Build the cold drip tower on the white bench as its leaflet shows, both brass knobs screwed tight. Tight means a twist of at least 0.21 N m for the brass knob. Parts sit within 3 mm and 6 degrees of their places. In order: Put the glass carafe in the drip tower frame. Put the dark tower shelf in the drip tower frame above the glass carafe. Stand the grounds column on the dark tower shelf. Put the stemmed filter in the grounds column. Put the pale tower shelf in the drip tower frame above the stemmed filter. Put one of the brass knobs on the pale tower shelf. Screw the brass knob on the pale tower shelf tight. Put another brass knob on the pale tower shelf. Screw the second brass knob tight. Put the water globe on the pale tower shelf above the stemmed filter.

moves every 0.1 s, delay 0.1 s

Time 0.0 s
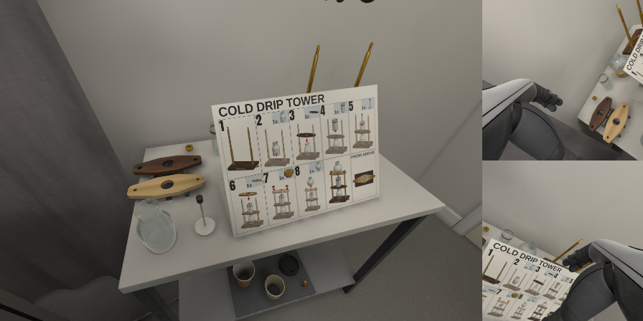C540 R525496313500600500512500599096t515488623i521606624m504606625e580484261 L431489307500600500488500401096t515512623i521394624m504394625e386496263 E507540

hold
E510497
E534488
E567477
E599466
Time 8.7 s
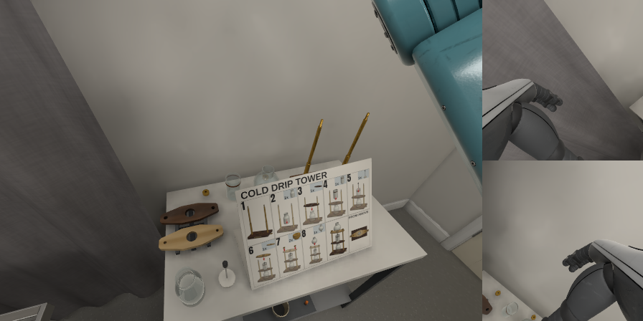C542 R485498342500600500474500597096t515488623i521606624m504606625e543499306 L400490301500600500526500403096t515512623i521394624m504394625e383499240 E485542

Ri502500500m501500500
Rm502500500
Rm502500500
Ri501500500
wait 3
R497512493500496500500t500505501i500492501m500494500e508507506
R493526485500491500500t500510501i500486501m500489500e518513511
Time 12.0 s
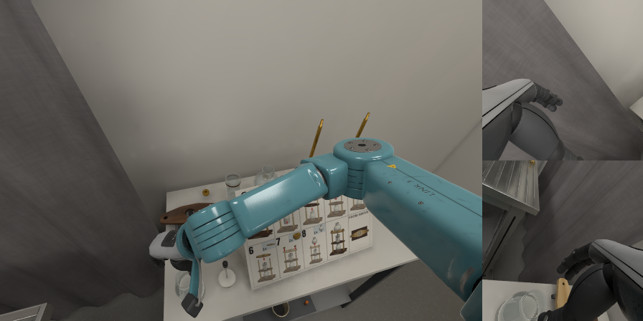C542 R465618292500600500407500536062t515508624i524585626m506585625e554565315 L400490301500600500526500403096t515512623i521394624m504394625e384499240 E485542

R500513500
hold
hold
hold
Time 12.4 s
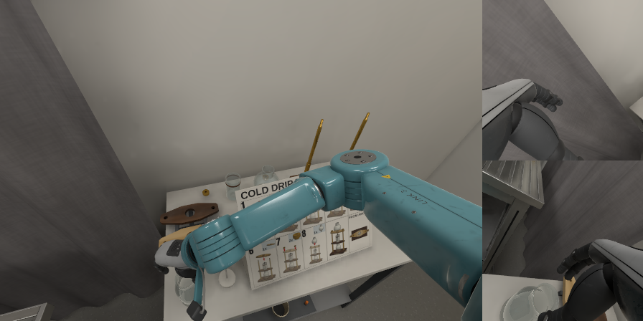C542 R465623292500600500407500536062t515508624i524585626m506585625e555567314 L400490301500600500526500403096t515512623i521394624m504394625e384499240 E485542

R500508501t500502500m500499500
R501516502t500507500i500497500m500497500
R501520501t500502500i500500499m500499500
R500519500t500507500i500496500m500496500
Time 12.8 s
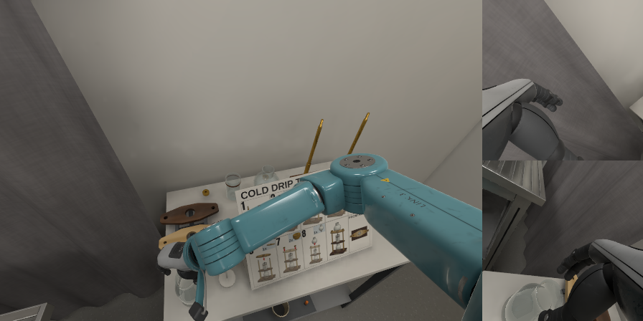C542 R465627292500600500407500536057t515512624i524584626m506584625e555569313 L400490301500600500526500403096t515512623i521394624m504394625e384499240 E485542

R500517500t500501500i500498500m500498500
R500514500t500507500i500493500m500493500
R500508500t500510500i500489500m500488500
R500503500t500506500i500497500m500497500
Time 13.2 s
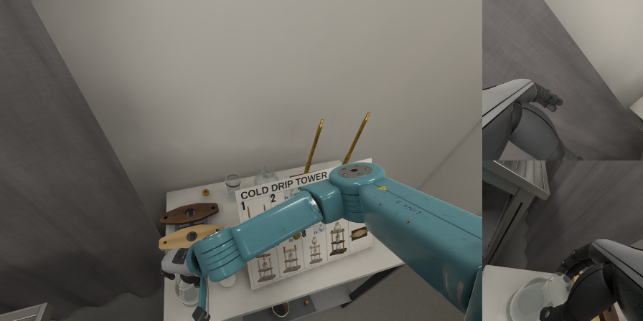C542 R465634292500600500407500536048t515516625i524579625m506579625e556573311 L400490301500600500526500403096t515512623i521394624m504394625e384499240 E485542

Rt501512498i500496500m500497499
Rt501520495i499494498m500495497
R500500500i499492498m500492497
Rt501521495i499487498m500487497
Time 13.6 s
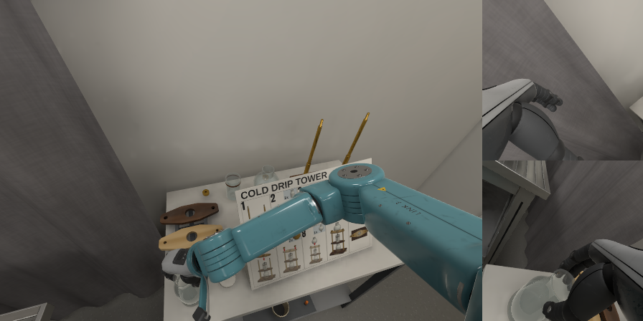C542 R465634292500600500407500536038t515523624i524576625m506576625e556573311 L400490301500600500526500403096t515512623i521394624m504394625e384499240 E485542

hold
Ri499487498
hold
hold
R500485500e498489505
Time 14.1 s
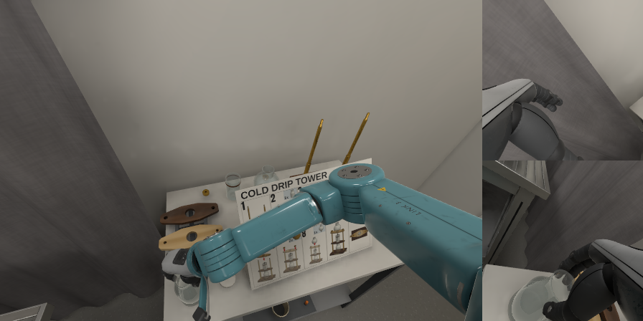C542 R465634292500600500407500536038t515522624i524574625m506574625e556573311 L400490301500600500526500403096t515512623i521394624m504394625e384499240 E485542

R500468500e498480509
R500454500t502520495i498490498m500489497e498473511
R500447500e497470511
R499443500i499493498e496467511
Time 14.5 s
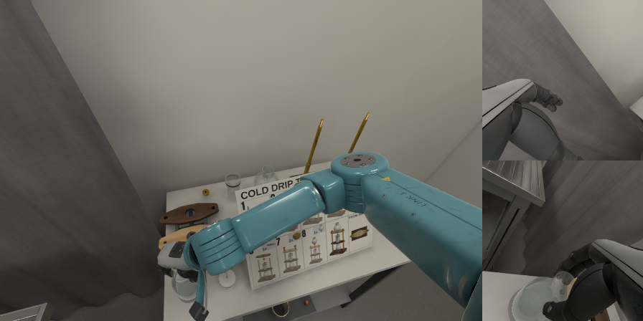C542 R465623292500600500407500536037t515522624i524572625m506574625e555567314 L400490301500600500526500403096t515512623i521394624m504394625e384499240 E485542

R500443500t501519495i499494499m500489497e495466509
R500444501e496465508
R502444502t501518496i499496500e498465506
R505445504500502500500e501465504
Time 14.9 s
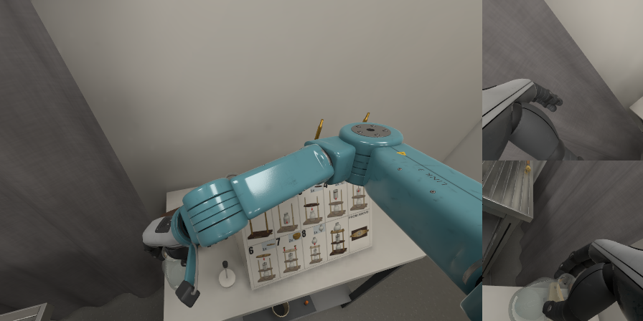C542 R465599293500600500407500536035t516523624i523570625m506575625e554553318 L400490301500600500526500403096t515512623i521394624m504394625e384499240 E485542

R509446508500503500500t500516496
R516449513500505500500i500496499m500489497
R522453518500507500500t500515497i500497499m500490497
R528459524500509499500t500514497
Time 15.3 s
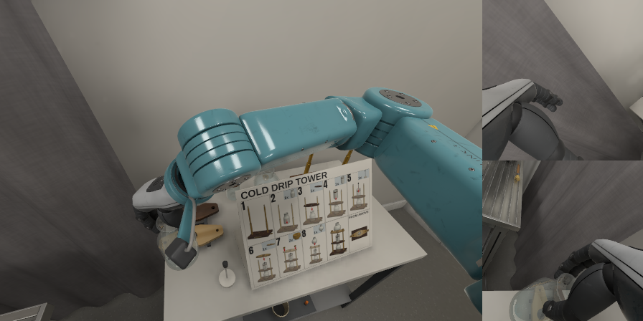C542 R469576296500600500408500540035t516523624i523571625m506575625e557539319 L400490301500600500526500403096t515512623i521394624m504394625e384499240 E485542

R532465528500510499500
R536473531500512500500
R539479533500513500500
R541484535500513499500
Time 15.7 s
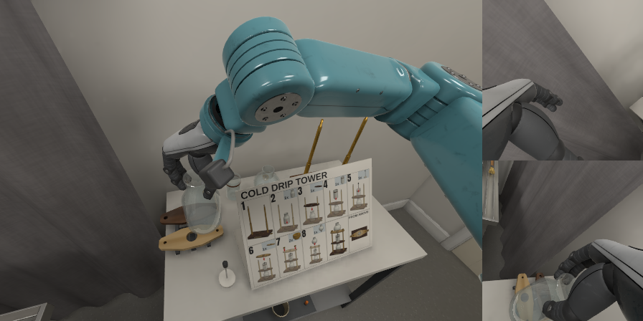C542 R485561309500600500416500555036t516522624i524571625m506575625e575531317 L400490301500600500526500403096t515512623i521394624m504394625e384499240 E485542

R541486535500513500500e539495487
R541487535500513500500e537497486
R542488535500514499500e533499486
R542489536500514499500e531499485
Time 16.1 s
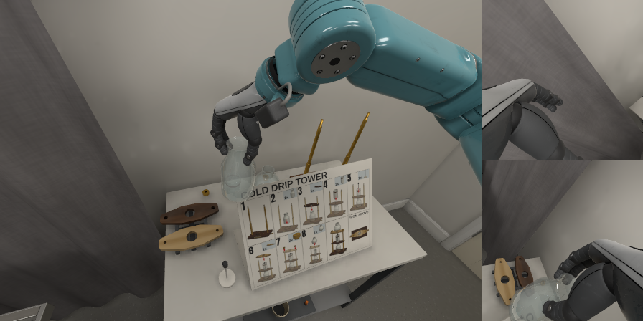C542 R500555322499600500427500568036t516522624i524571625m506575625e587530313 L400490301500600500526500403096t515512623i521394624m504394625e384499240 E485542

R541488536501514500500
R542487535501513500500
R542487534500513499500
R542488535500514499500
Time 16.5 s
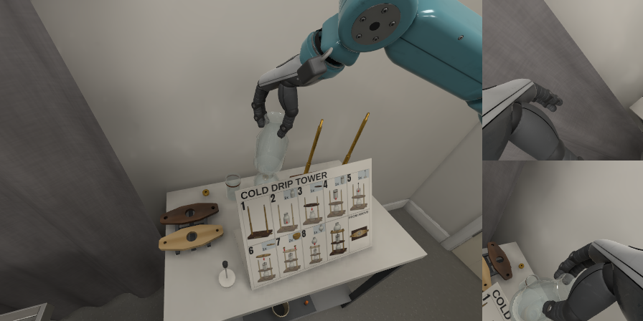C542 R517550337499600500441500581036t516522624i524571625m506575625e599530306 L400490301500600500526500403096t515512623i521394624m504394625e384499240 E485542

R541488536500514500500
R541488535500513500500
R542488535501513499500
R542488535501514499500e507496494
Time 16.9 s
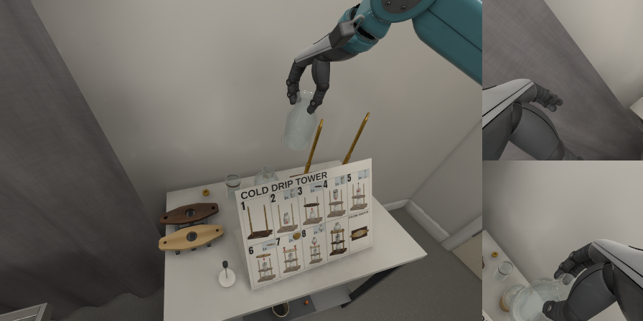C542 R537545353499600499460501592036t516522624i524571625m506575625e605530302 L400490301500600500526500403096t515512623i521394624m504394625e384499240 E485542

R541488535501514500500e504493496
R541487535501513500500
R541488535500513499500
R542491535500514499500t499515497
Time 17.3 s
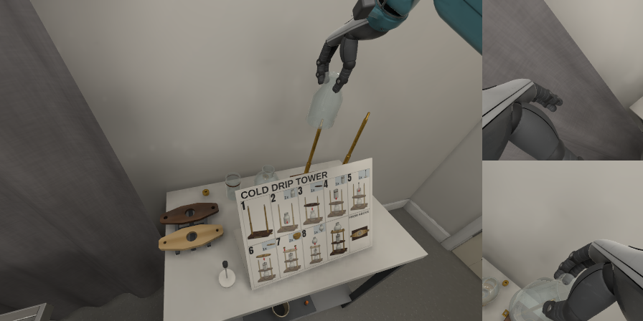C542 R553540366499600500477500597036t516522624i524571625m506575625e606528301 L400490301500600500526500403096t515512623i521394624m504394625e384499240 E485542

R541495535501514499500
R541505535501513500500
R538516533501512500500
R533530528501511499500
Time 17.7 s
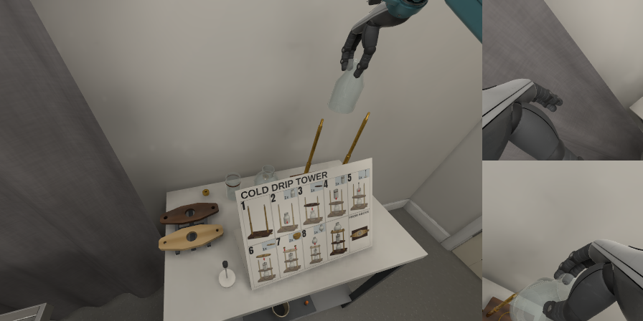C542 R573539383499600499499501600036t515523624i524571625m506575625e603527303 L400490301500600500526500403096t515512623i521394624m504394625e384499240 E485542

R525540522501509499500
R516549515e507516498
R509554508500503500500t500514497i500498500
R503556503
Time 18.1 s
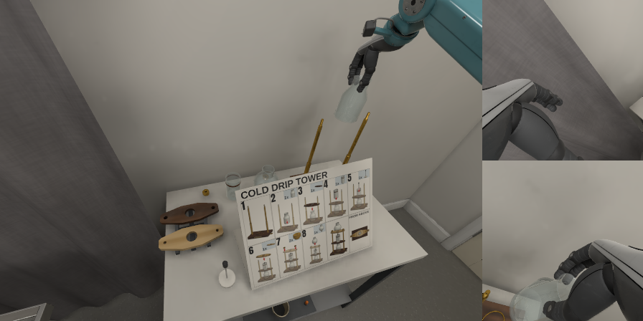C542 R582554391500600500509500600036t515523624i524571625m506575625e604532303 L400490301500600500526500403096t515512623i521394624m504394625e384499240 E485542

R501556501
R499555500
R500555500
R500555500t500513497
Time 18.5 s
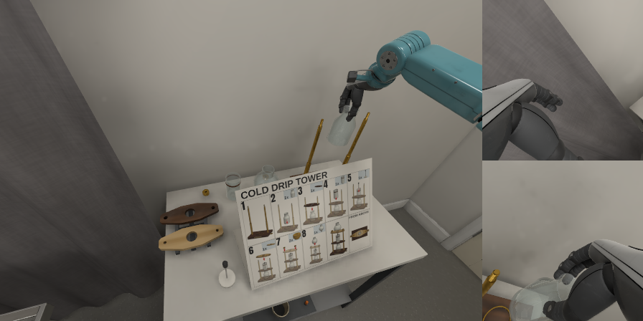C542 R583578391500600499510501599036t515523624i524571625m506575625e608541301 L400490301500600500526500403096t515512623i521394624m504394625e384499240 E485542

R500555500e501515497
R500555499
R500554500
R500552500
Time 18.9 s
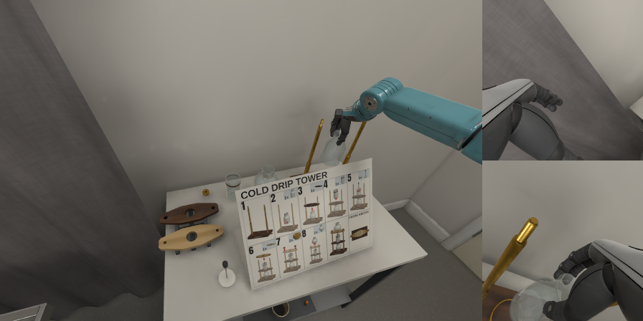C542 R583601391500600499510501599036t515523624i524571625m506575625e608548300 L400490301500600500526500403096t515512623i521394624m504394625e384499240 E485542

R499546500
R500536500
R500525500
R500512500
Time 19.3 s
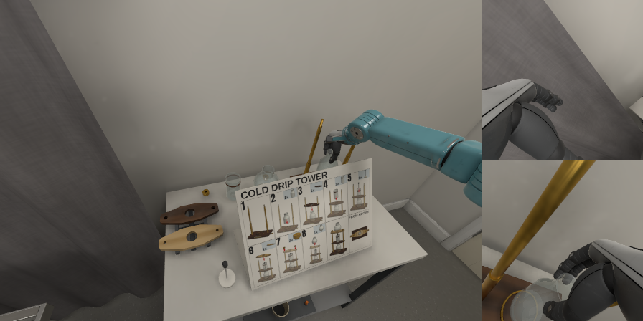C542 R583621391500600499510501599036t515523624i524571625m506575625e605556301 L400490301500600500526500403096t515512623i521394624m504394625e384499240 E485542

hold
hold
hold
hold
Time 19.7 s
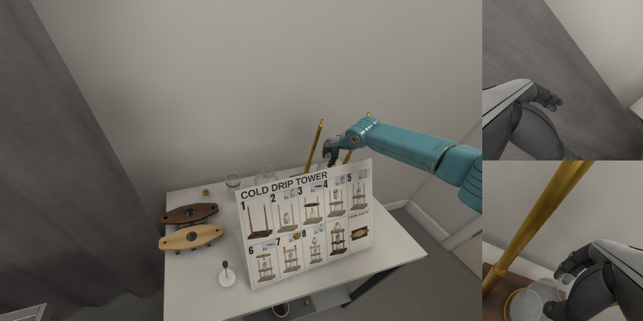C542 R583624391500600500510500599036t515523624i524571625m506575625e604557301 L400490301500600500526500403096t515512623i521394624m504394625e384499240 E485542

hold
R501499499
hold
hold
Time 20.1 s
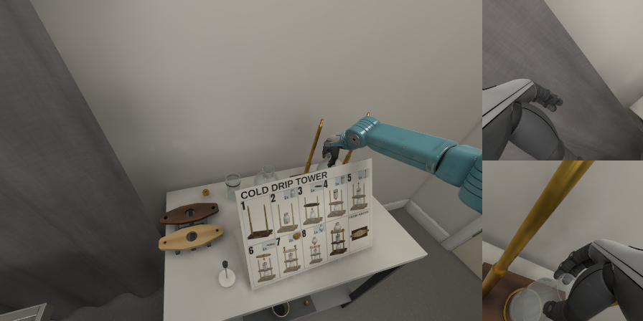C542 R583624391500600500510500599036t515523624i524571625m506575625e604557301 L400490301500600500526500403096t515512623i521394624m504394625e384499240 E485542

hold
R499501500
R498502500
R497503500
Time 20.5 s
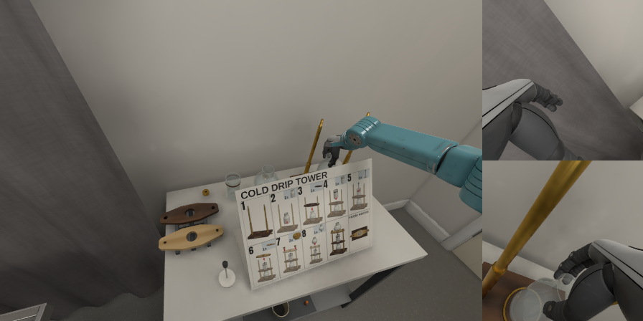C542 R583624391500600500510500599036t515523624i524571625m506575625e604557301 L400490301500600500526500403096t515512623i521394624m504394625e384499240 E485542

R498504500t501512497
R499505500
R500505500
R500504500t501514497
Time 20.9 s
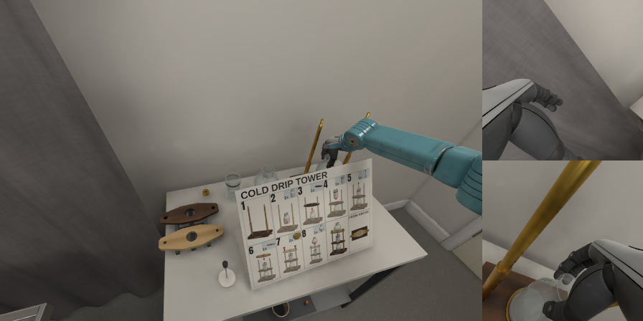C542 R582626391500600500510500599036t516522624i524571625m506575625e603558301 L400490301500600500526500403096t515512623i521394624m504394625e384499240 E485542

R500504500t500515497i499497499m500489496
R500504500t500517496i499494499m499486496
R500504500
R500503500
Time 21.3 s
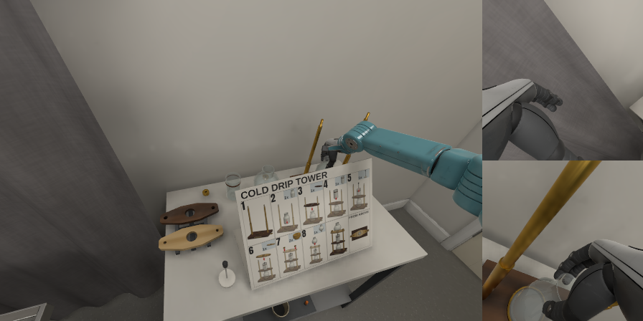C542 R582628391500600499510501599035t516522624i524570625m506575625e603559301 L400490301500600500526500403096t515512623i521394624m504394625e384499240 E485542

hold
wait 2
Ri499496499m501487496
R500501499
hold
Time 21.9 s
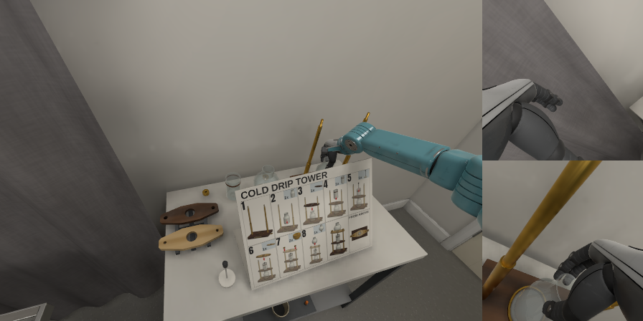C542 R582629391500600500510500599035t516522624i524570625m506575625e603559301 L400490301500600500526500403096t515512623i521394624m504394625e384499240 E485542

hold
Rt499512498i500497500m500491498
Rt500504499i500499500m500497499
Rt500499500i500501500m500501500
Rt500499500m500501500
R500500500t500498500i500502500m500502500
Rt500498500i500503500m500502500
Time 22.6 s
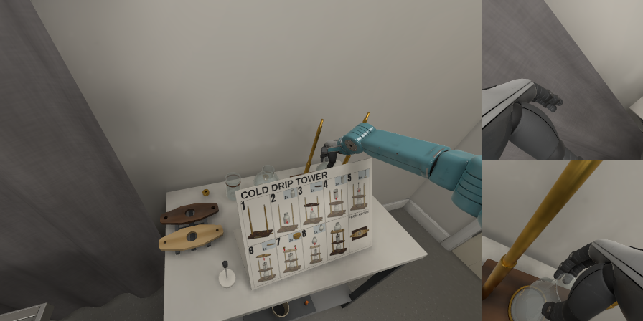C542 R582629391500600500510500599038t516520624i524571625m506576625e603560301 L400490301500600500526500403096t515512623i521394624m504394625e384499240 E485542

Rt500494500i500507500m500506500
Rt499490500i500511500m500509500
Ri500510500m500506500
R500499501i500506500m500502500
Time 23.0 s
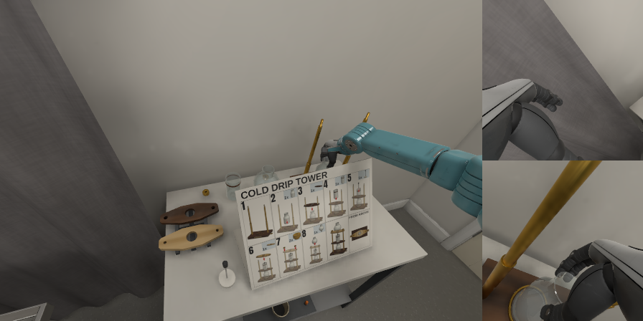C542 R582629391500600500510501599050t516515624i524578625m506582625e603560301 L400490301500600500526500403096t515512623i521394624m504394625e384499240 E485542

hold
hold
hold
R499485500
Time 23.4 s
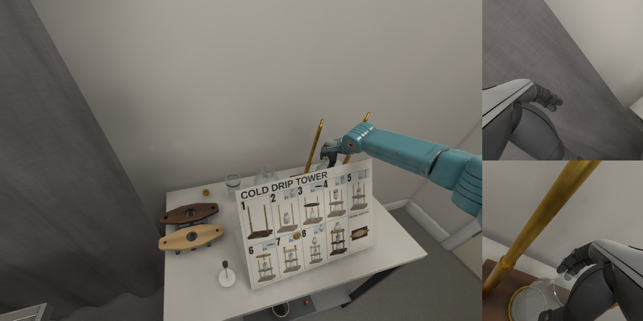C542 R582629391500600500510500599059t515510624i524584625m506584625e603559301 L400490301500600500526500403096t515512623i521394624m504394625e384499240 E485542

R499468500e508485498
R500453500e511478497
R501448499e511477496
R498445499
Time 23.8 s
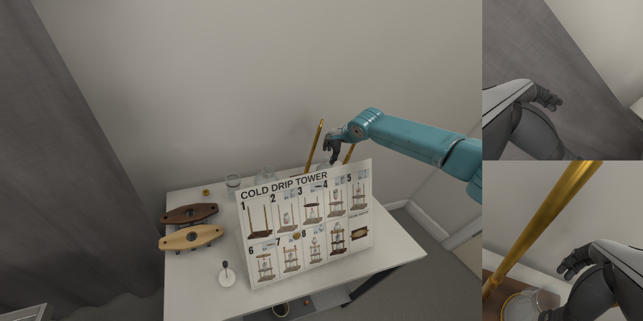C542 R582612391500600500510500599059t515510624i524584625m506584625e607552300 L400490301500600500526500403096t515512623i521394624m504394625e384499240 E485542

R495444499500499500500
R487446496
R478451494500498500500t500498500i500502500m500502500
R466462491500497500500t500492500i500508500m500507500
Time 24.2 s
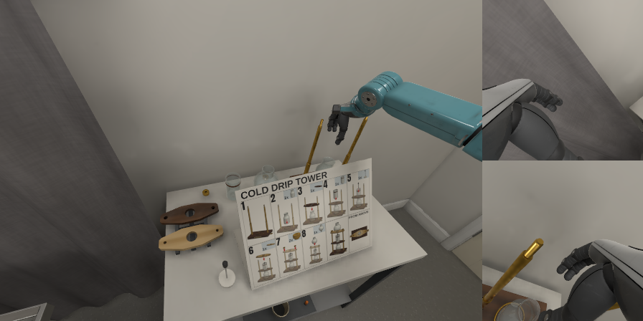C542 R578592390500600500509500600060t515510624i524584625m506584625e608546300 L400490301500600500526500403096t515512623i521394624m504394625e384499240 E485542

R456474488499496500500t500488500i500512500m500511500
R449488485499496500500e489494509
R447500484500496500500
R447508485500496500500m500502500
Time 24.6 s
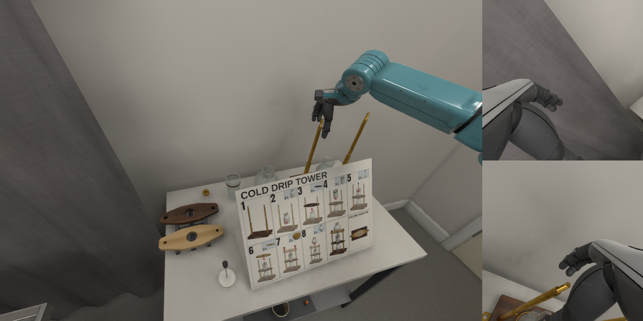C542 R559583385500600500504500600082t515499624i524595625m507594625e605543303 L400490301500600500526500403096t515512623i521394624m504394625e384499240 E485542

R447513485499496500500
R447515485500496500500
R447515485500496500500
R448515484500496500500e474505514
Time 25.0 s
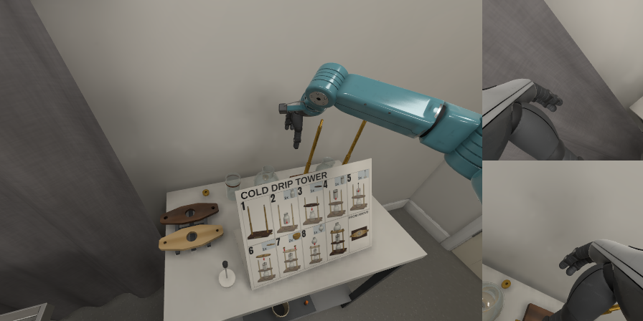C542 R537588378500600500498500600084t515497624i524596625m507596625e597546308 L400490301500600500526500403096t515512623i521394624m504394625e384499240 E485542

R448514485500495500500e472504513
R448514485500495500500e469506513
R448515485499496500500e466508512
R448515485500496500500e464509510
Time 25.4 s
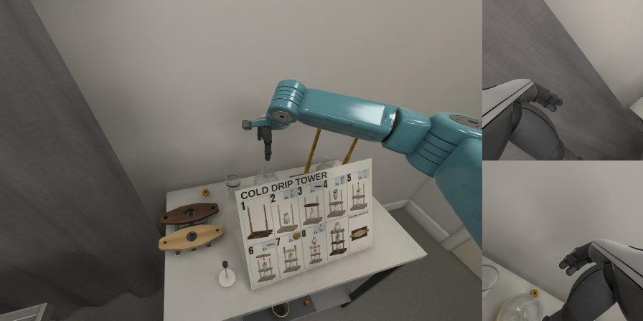C542 R515594372500600500492500600084t515497624i524596625m507596625e585548314 L400490301500600500526500403096t515512623i521394624m504394625e384499240 E485542

R447514485500496501500e462509508
R448514484500496501500e461509506
R448515484500496500500e459509504
R448515485500496500500e457508502
